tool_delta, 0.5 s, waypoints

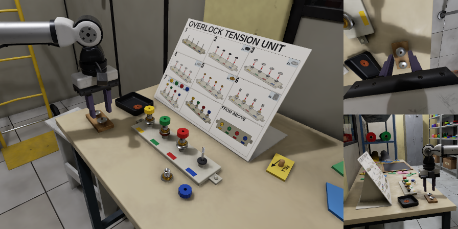R -197 363 583, 0 100 0, -75 0 -66, 39. Camera 417, 1 54 84, 100 -3 0

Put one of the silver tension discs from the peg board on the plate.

R500500523500500500500
